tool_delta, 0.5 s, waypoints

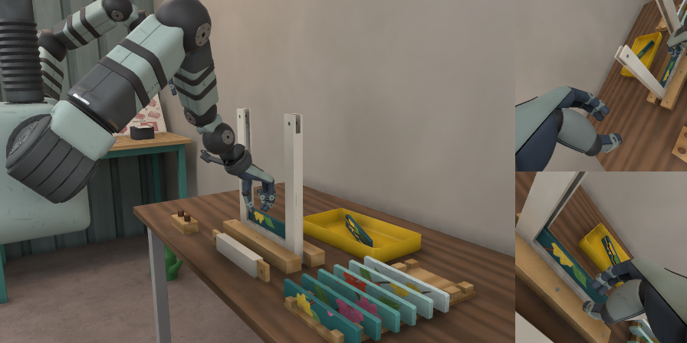R -6 304 1009, 1 100 1, 87 -2 49, 19, tips 13 24 104, 20 55 106, 5 55 105, -9 34 54. L -206 36 1238, -1 100 0, -99 -1 -17, 30, tips 13 -18 104, 20 -61 105, 5 -61 105, -8 -34 55. Base. Camera 422, -1 21 98, 100 3 0

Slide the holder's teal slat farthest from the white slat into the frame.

R397444509500500500501t500500500i500500500m500500500r500500500 L500500500500500500501t500501500i500500500m500500500r500500500 B500500500
